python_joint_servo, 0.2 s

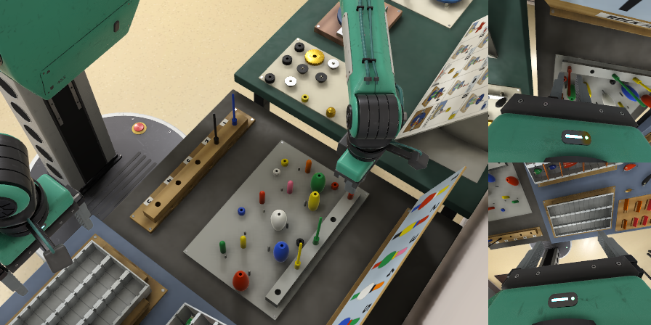R joints 113 69 -89 119 -71 105 -127, 452 -344 1064, 0 0 -100, 0 -100 0, 110. L joints 88 27 -94 79 89 -84 52, 679 131 840, 0 0 -100, 0 -100 0, 23. Torso joints 546. Base. Camera 858 -423 1797, -33 41 -85, 79 61 -2
right.servo_j([1.973, 1.202, -1.550, 2.086, -1.243, 1.838, -2.212])
right.gripper.move(0.110)
left.servo_j([1.528, 0.466, -1.647, 1.382, 1.546, -1.471, 0.916])
left.gripper.move(0.023)
torso.move(0.546)
base.move(0.000, 0.000, 0.000)

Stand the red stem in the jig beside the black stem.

right.servo_j([1.978, 1.199, -1.547, 2.082, -1.238, 1.844, -2.211])
left.servo_j([1.536, 0.465, -1.661, 1.382, 1.555, -1.460, 0.917])
torso.move(0.542)
